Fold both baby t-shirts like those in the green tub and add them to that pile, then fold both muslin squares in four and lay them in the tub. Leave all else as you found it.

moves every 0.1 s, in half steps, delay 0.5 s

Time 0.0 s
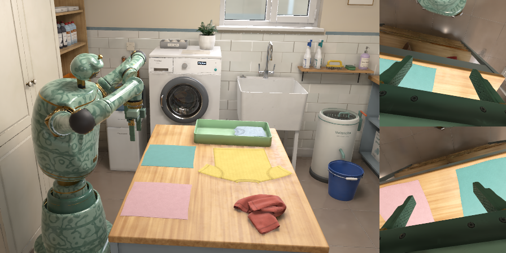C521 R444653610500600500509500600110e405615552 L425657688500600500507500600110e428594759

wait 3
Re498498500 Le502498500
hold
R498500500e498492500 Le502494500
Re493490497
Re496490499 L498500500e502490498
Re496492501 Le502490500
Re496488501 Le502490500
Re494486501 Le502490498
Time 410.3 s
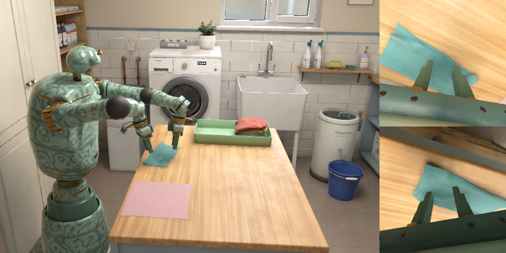C521 R457684636527596500464510593037e435607568 L484685648485599500512502401037e447635705

R501502514508522498500 L488502491500508502500
R501502512506516498500 L492500494500504500500
R500500506 L496500498
hold
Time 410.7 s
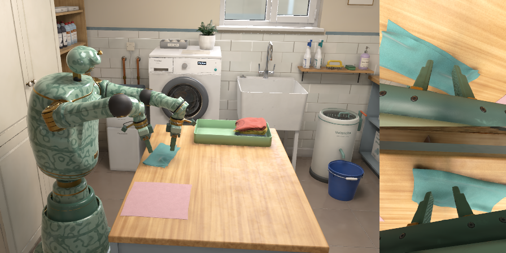C521 R457685640530595500487504599037e437606573 L482686646484599500505500400037e447636703

hold
L498498500
L498498500
hold
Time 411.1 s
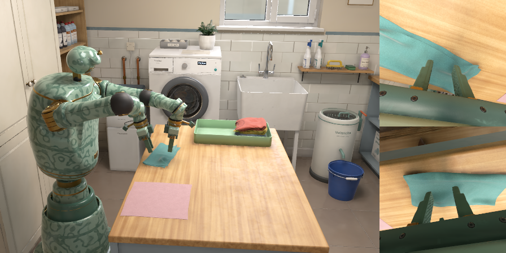C521 R458686642531595500499500600037e437605575 L480686644483599500501500400037e447637702

hold
B500502498
B500510494
B501521488
B501531481
B501540475
B502549470
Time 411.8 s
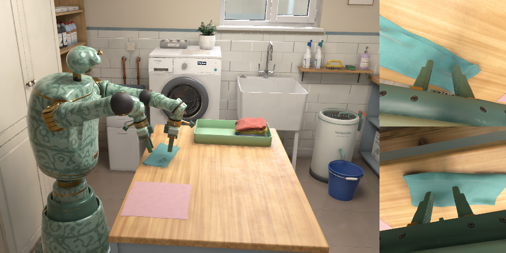C521 R458686642531595501499500600037e437605575 L480686644483599500501500400037e447637703

B503554466
B503558464
B503561462
B503561462
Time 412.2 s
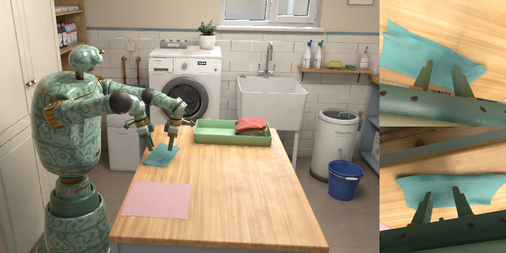C521 R458686649531595499504500600037e434605583 L480686650483599501496500400037e450637710

B502559464
B502556466
B502549470
B502542474
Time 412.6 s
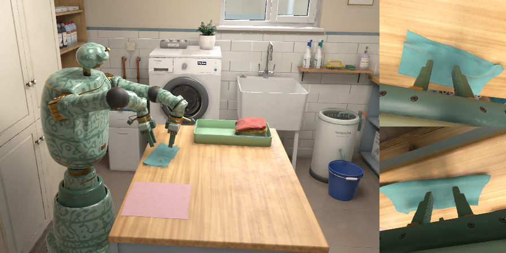C521 R459686662531595495515500599037e428605599 L481686660483599503484500401037e459637723

B501532481
B500521487
L497498497500502500500 B500510493
hold
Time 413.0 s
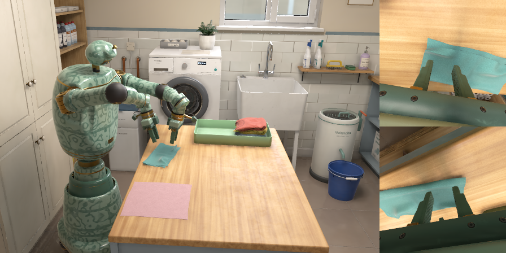C521 R461686674530595492526500597037e424605615 L483686671484599504474500403037e467637735

hold
hold
hold
hold
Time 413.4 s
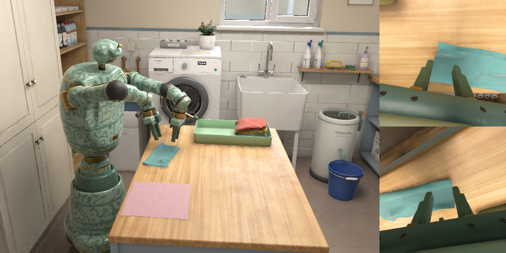C521 R463686679530595491530500595037e423605622 L485686675484599505470500405037e471637740

hold
R500504500 L500504500
R504510500 L497510499
R506516500 L497518497
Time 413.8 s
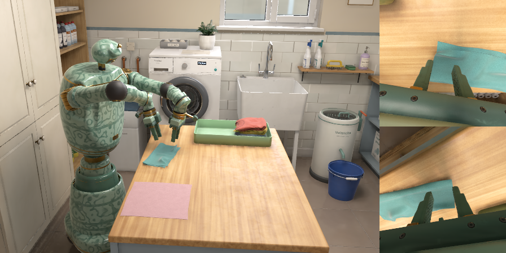C521 R463686679530595491530500595037e423605622 L485686674484599505469500405037e471637740

R506520498 L497522497
R507522497 L497524499
R507522497 L498522501
R506522500 L496522500
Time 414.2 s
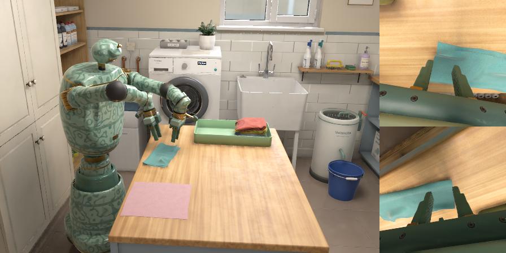C521 R463687679530595491530500595037e423606622 L484688674484599505469500405037e471637740

R506522500 L494524500
R506518498 L496520501500498500500
R504512499 L498512501
L498506501
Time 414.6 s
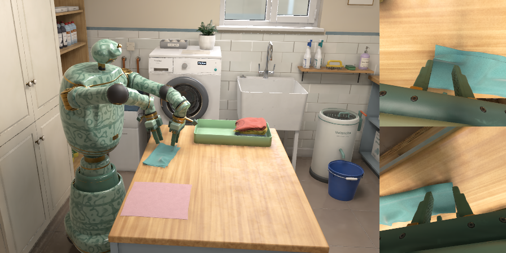C521 R465692678529595491530500595037e424610622 L484693674484599505469500405037e470641739

R498502501
hold
hold
hold
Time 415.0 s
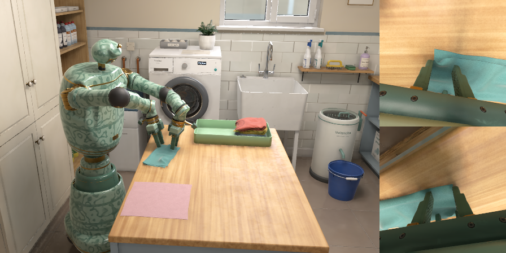C521 R467696678530595491530500595037e425613622 L483697674484599505470500405037e470643739

L503500501
L506502500
L508502499
L508502499
L508502499
L508502499
hold
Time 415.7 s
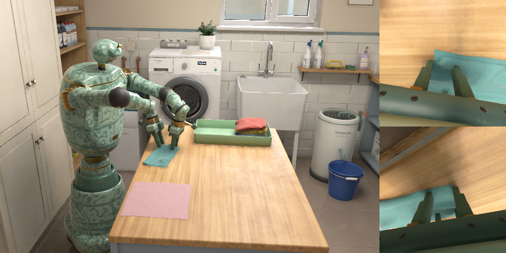C521 R467696678530595491530500595037e425613622 L484697674484599505470500405037e470643739

hold
hold
R500502500500500500493 L503504501500500500493
hold
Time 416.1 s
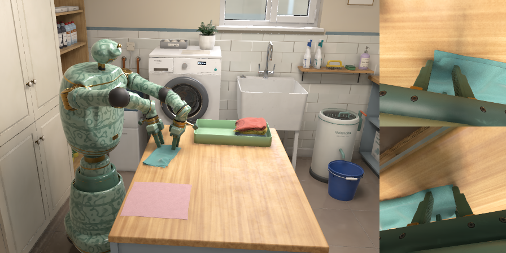C521 R467696678530595491530500595037e425613622 L485697673483598505470500405037e469643738

L501504502
L501504502502500499500
hold
hold
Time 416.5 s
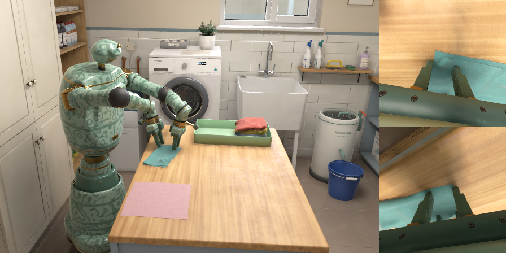C521 R467696678530595491530500595030e425613622 L486697673483598505470499405032e469643738

R498502501498502501494 L501504502500500500494
hold
hold
R499502498
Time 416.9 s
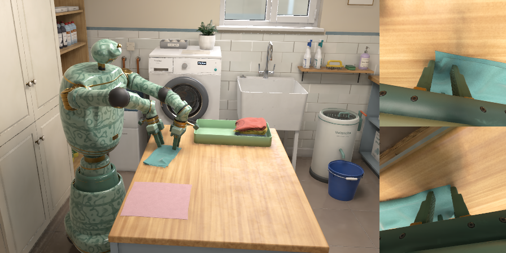C521 R467696678530595491530500595030e425613622 L486697673483598505470500405031e469643737

hold
hold
R500502500500500500490 L501504502502500499490
R500502500500500500490 L501504502502500499490
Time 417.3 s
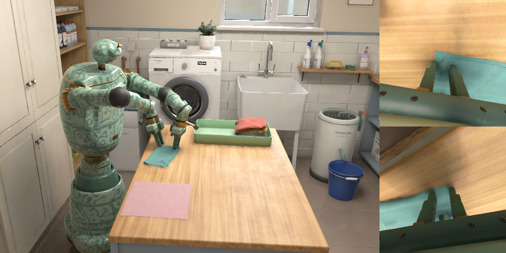C521 R467696678530595490531500595025e426613623 L486697673483598505470499405025e469643738

R497502499501498502490
hold
R500502500500500500500
hold
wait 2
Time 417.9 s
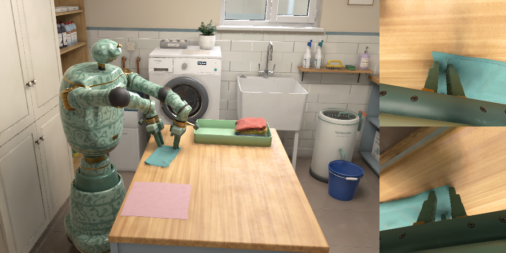C521 R467696678530595491530500595024e425613622 L486697673483598505470500405015e469643737

R499502498498500501493 L500504500500500500493
R499502498498500501493 L500504500500500500493
R500502500500500500495
hold
hold
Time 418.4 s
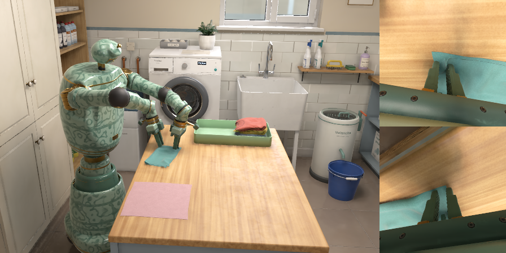C521 R467696678530595491530500595015e425613622 L486697673483598505470500405015e469643737

hold
hold
hold
hold
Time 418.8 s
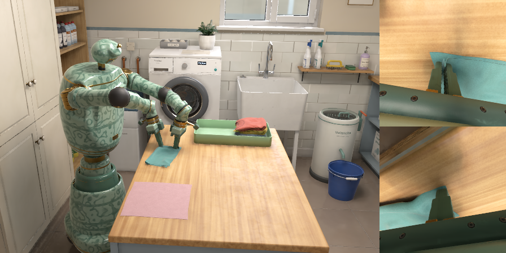C521 R467696678530595491530500595000e425613623 L486697673483598505470500405007e469643737

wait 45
R496496501 L499504503500500500535
R494490502
R494486502 L498502501
R496486500
R497490499
hold
hold
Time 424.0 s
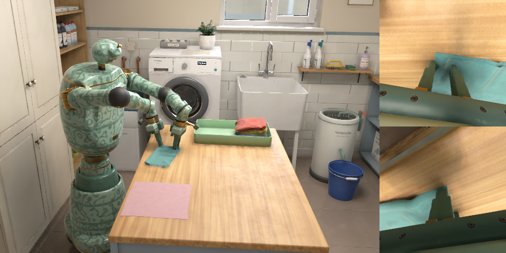C521 R466695678530595491530500595000e425612623 L486697673483598505469500405042e469643738

hold
hold
hold
R499500503 L500500500
